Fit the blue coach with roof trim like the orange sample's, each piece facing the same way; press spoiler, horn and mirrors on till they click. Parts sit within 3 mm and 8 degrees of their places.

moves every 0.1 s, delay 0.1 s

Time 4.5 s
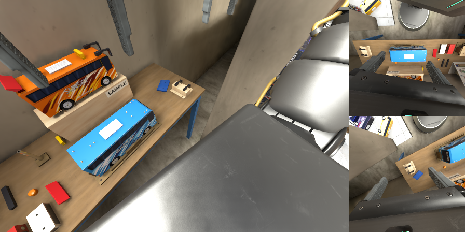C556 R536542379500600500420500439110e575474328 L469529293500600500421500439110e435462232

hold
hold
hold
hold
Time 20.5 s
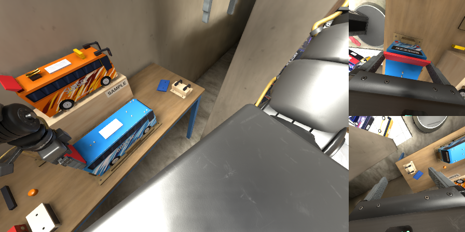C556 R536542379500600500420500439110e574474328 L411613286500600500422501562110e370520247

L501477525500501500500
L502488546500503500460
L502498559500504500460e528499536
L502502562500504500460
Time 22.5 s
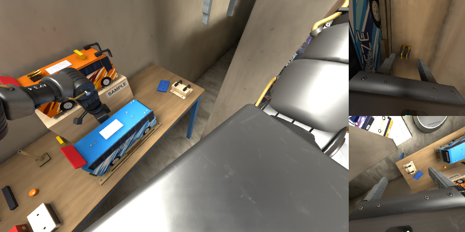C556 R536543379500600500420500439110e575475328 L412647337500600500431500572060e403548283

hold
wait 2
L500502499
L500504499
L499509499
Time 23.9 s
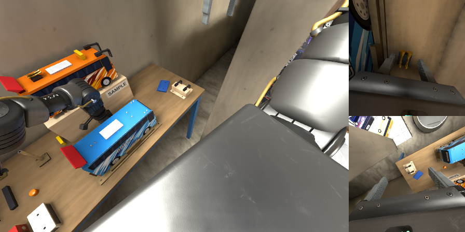C555 R536543379500600500420500439110e575475328 L412658337500600500430500572060e404557283

hold
hold
hold
L500500500500500500460
L500500500500500500460
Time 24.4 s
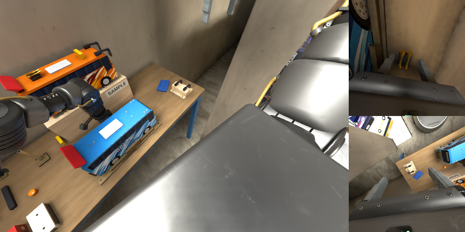C555 R536542379500600500420500439110e574474328 L412657337500600500430500572060e404558283

L500500500500500500460
L500499500500500500460
L500499500500500500465
hold
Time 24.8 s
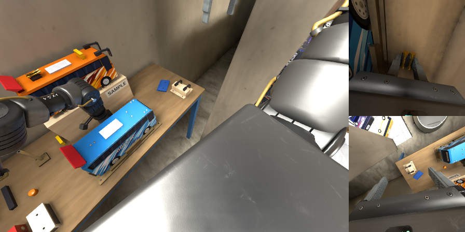C556 R536542379500600500420500439110e575474328 L412657337500600500430500572031e404558283

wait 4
L500495499
L500488499
L499475500
L500463500
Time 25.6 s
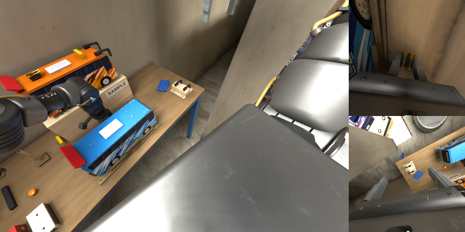C556 R536542379500600500420500439110e575474328 L412655337500600500430500572031e403556283

L500452500500502500500
L500448499499506500500
L500445498499521500500
L502445496500537500500
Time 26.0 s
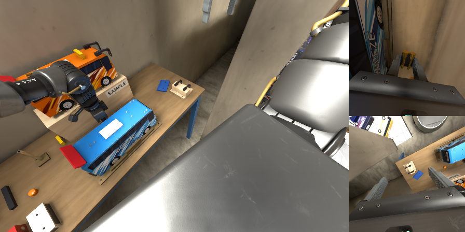C556 R536542379500600500420500439110e575474328 L412638337500600500433500574031e400544281

L501450493500547500500e500450490
L502457491499549500500
L502463489499549500500
L503466486500550499500
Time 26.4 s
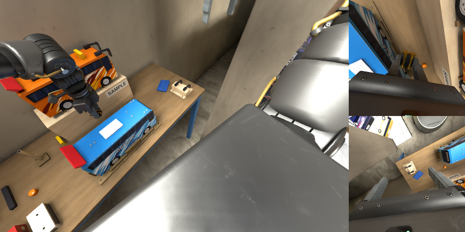C555 R536542379500600500420500439110e574474328 L413618335500600500484500599031e400525278

L503470483500550499500
L504473480500550500500
L505476477500550500500e501465481
L506480474500550500500
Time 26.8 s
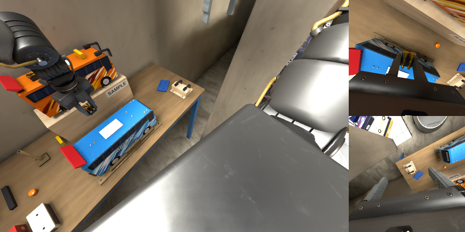C556 R536542379500600500420500439110e575474328 L414605328500600500552500586031e400510271

L506484471500550500500
L507488469500550500500
L507493467499549500500e491483480
L507497465499549500500e489488481
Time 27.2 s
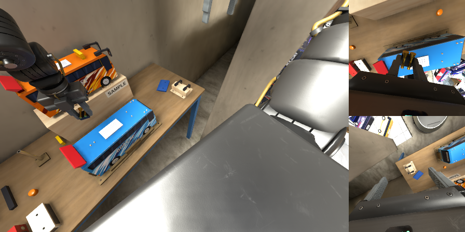C556 R536542379500600500420500439110e574474328 L416598317500600501595500532031e399498263

L507505463500549500500e489491483
L508513464500547500500e492494488
L507525471499541499500e488509498
L504532482499533499500e485523507
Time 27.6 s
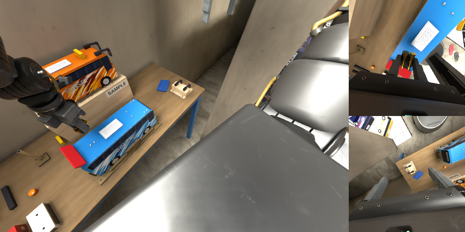C555 R536542379500600500420500439110e574474328 L420600303499600501594501465031e395494256

L501532492500520500500
L500525498
L500515500
L501506500500500500500
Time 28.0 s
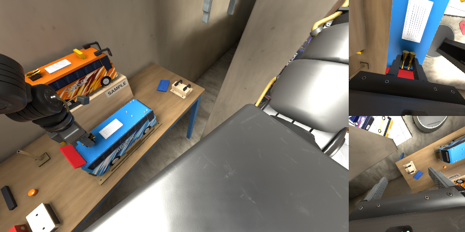C556 R536542379500600500420500439110e575474328 L421611298500600500578500438031e391502259

hold
L500500500
hold
hold
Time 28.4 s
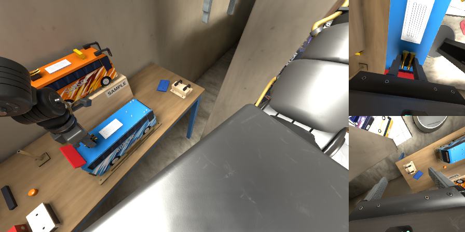C555 R536542379500600500420500439110e574474328 L421613298500600500578500438031e390503260

hold
hold
hold
hold
hold
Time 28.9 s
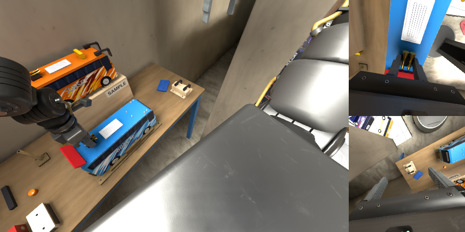C555 R536542379500600500420500439110e574474328 L421613298500600500578500438031e390503260

L500502501
L501504503499500500500
L501506502
L500505499
L499505497
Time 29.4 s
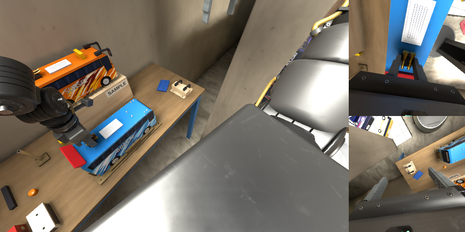C555 R536542379500600500420500439110e574474328 L421614299500600499578500438031e391505261

L499504497
hold
hold
L500500500
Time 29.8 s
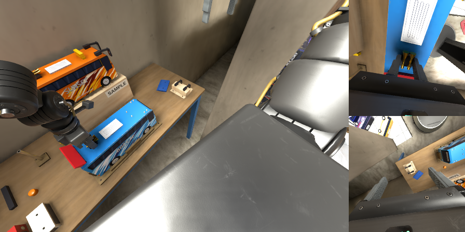C555 R536542379500600500420500439110e575474328 L421616298500600499578500438031e390506262

hold
hold
L500502501
L501504502e496509503
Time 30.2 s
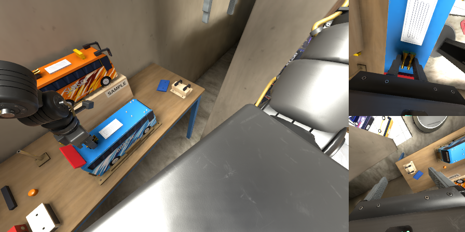C556 R536542379500600500420500439110e574474328 L421616298500600499578500438031e390506262

L501506502e493512502
L501506502e493512502
L501508502
L502509502
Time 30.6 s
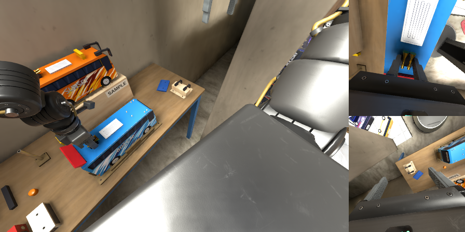C555 R536542379500600500420500439110e574474328 L421617299500600499578500438031e388509263

hold
hold
L501505502
L501501501
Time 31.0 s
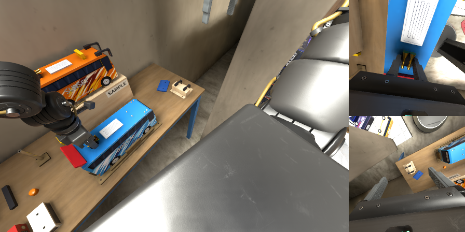C555 R536542379500600500420500439110e574474329 L421617299500600499578500438031e388509263

L500498501
L500495501
hold
hold
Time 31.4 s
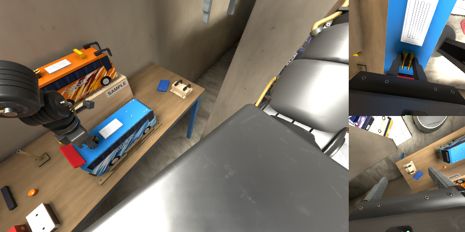C556 R536542379500600500420500439110e575474328 L421616298500600499578499438031e388509262

hold
hold
hold
hold
L501500499
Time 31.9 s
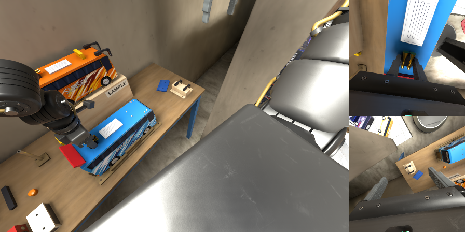C556 R536542379500600500420500439110e575474328 L421616298499600498578500438031e389509262

L501502499
hold
L500501500500500499518
L500500500
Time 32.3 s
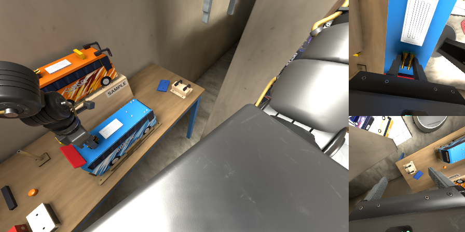C555 R536542379500600500420500439110e574474328 L421617298500600499578500438031e388509262

hold
hold
hold
hold
L500495500
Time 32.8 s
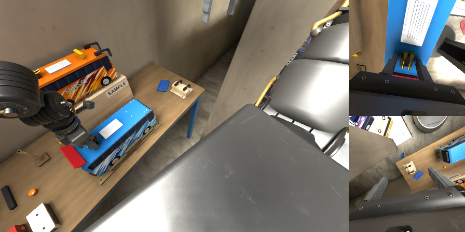C556 R536542379500600500420500439110e574474328 L421617298500600499578499438049e388509262

L500488500
L500473500501500500500
L499459500
L496446501502500499500e502464472
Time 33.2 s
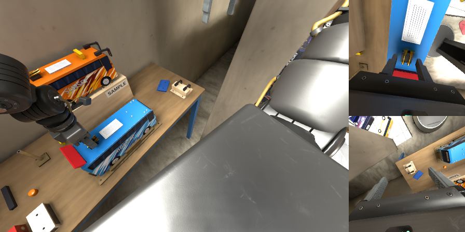C556 R536542379500600500420500439110e575474328 L421610298500600500578500438049e388506259

L493440502503500498533e501463466
L487438504504500497500e498466462
L480440505504500496500e497472463
L470445508504500496500
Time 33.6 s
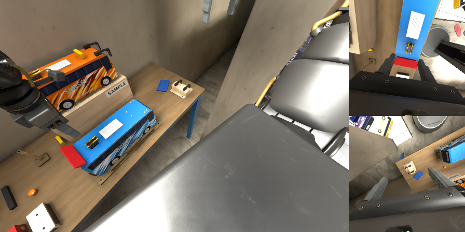C555 R536542379500600500420500439110e574474328 L417586300503600504578500438068e388492247

L463452510504500496500
L455461513505500496500
L448469515505500496500
L442479515505500496500
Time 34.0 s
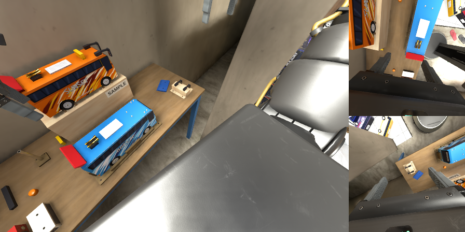C555 R536542379500600500420500439110e574474328 L401567304509599511578499438082e385485234

L440488516506500496500e487512498
L439497516506500496500e483521504
L439505516505500497500e483526511
L442516516505499497500e482532516
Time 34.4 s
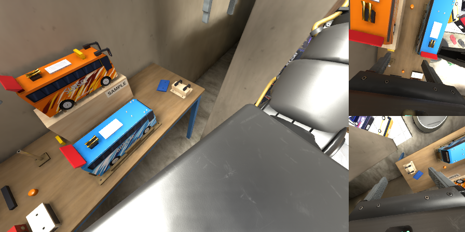C555 R536542379500600500420500439110e574474328 L377562310516597518578499437082e380490232

L447527515505499497500e482535517
L456541512505500497500
L466551510504500498500
L478559507504500498500
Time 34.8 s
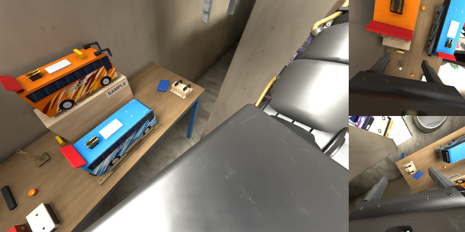C556 R536542379500600500420500439110e575474328 L357575316520595525578499438082e373503238

L488562504503500498500
L496564502
L500565501
L501564501
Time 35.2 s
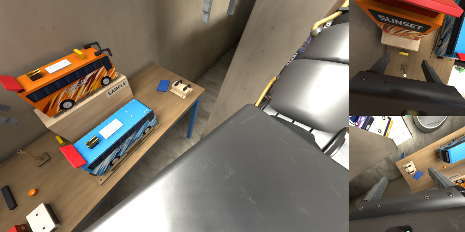C555 R536542379500600500420500439110e575474328 L352600317523594527578499437082e366519240

L501563500
L500561500
L500559500
L501553500
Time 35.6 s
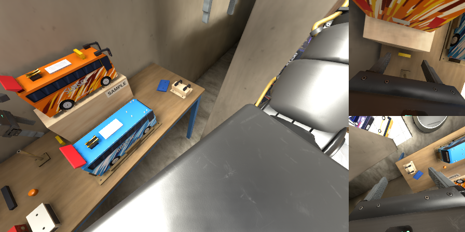C556 R536542379500600500420500439110e575474328 L352625317523594527578499437082e363535242

L501545500
L500534500
L500523500
L500513499
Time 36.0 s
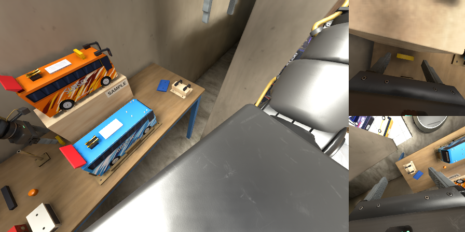C556 R536542379500600500420500439110e575474328 L352642317522594527578499437082e363547245

L500506500501500500500
L500502500
hold
hold
